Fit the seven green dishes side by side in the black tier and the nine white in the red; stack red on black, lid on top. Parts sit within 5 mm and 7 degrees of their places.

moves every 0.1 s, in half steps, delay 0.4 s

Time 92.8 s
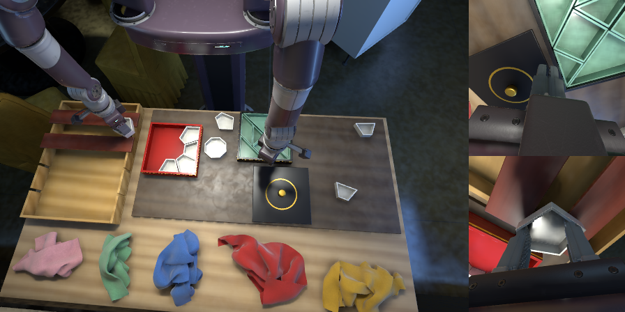C571 R395691345500600499434501575049e398565354 L526688312500600500557500582004e523563327

L617500456498488498500
L617500456500488498500
L617504456500490498500
L610508458498490498500
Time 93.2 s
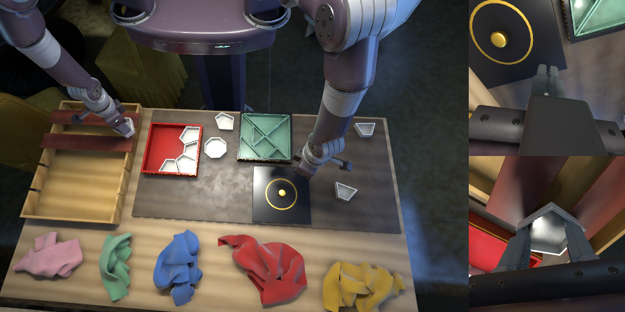C571 R395691345500600499434501575049e398565354 L554688301499600500549501587004e545568329

L586512469498492498500
L557514481498494498500
L529508492
Le500518504
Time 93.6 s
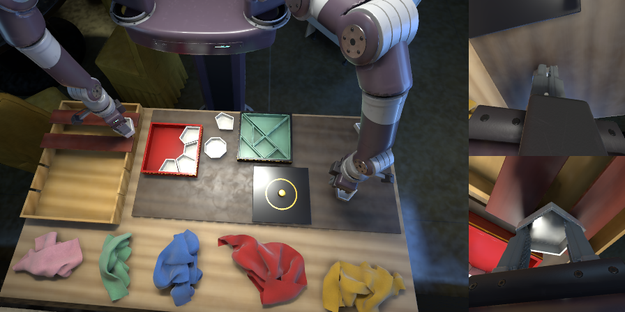C571 R395691345500600499434501575049e398565354 L579689291499600500542500591004e557579331

hold
L498498500
hold
L500502500
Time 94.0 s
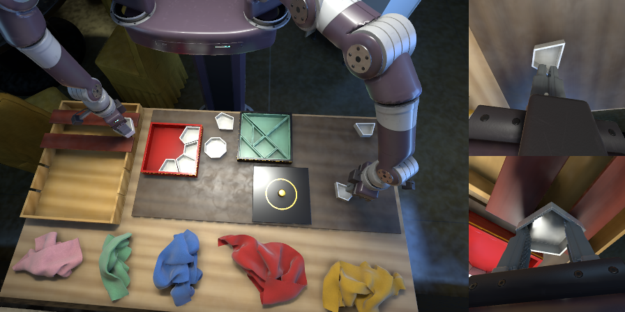C571 R395691345500600499434501575049e398565354 L587691288499600500539501592004e561585331

L500522500500500498500
L498544500
L498554502500500498500
L500550502
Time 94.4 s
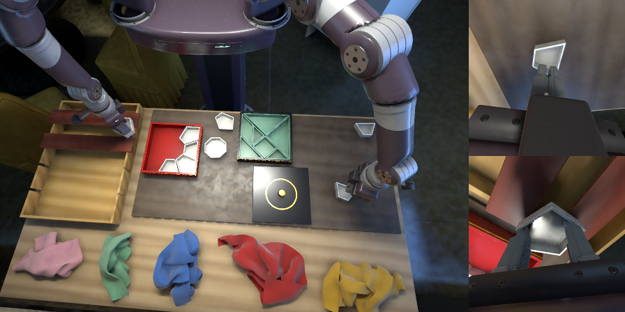C571 R395691345500600499434501575049e398565354 L587691288500600499539501592004e560586332

L500538502
L498524502498500500521
L498510502
hold
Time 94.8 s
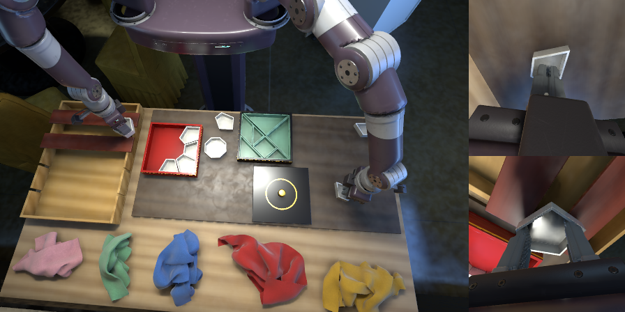C571 R395691345500600499434501575049e398565354 L587700288501600500539500592004e560594331

hold
L500500504502500500505
L500494504
L500484504500500498508
